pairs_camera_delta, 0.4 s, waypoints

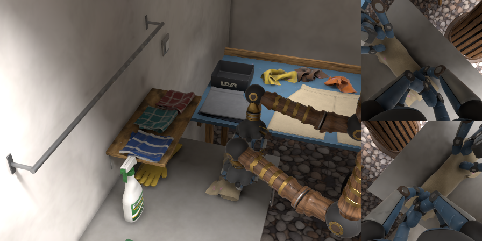R 289 160 1890, -3 94 35, -94 -14 30, 30, tips 0 -5 175, -25 0 113, 1 45 178, 16 0 147. L 248 245 1779, 19 52 83, 94 14 -30, 28, tips 0 4 174, -25 0 113, 1 -44 179, 16 0 147. Base. Camera 2206, -1 -81 -59

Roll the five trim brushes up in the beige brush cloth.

R: position x=+4 y=+3 z=+0 rotation rx=+0.0 ry=+0.3 rz=-0.5 grip=+1 thumb thumb_x=+0 thumb_y=+0 thumb_z=+1 index index_x=-1 index_y=+0 index_z=+1 middle middle_x=-1 middle_y=+0 middle_z=+0 ring ring_x=+4 ring_y=+0 ring_z=-4 | L: position x=+6 y=+2 z=+1 rotation rx=+0.0 ry=+0.2 rz=-0.1 grip=+1 thumb thumb_x=+0 thumb_y=+0 thumb_z=+0 index index_x=-1 index_y=+0 index_z=+1 middle middle_x=-1 middle_y=-1 middle_z=+0 ring ring_x=+4 ring_y=+0 ring_z=-4 | base forward=+0 left=+0 turn_left=+0.0
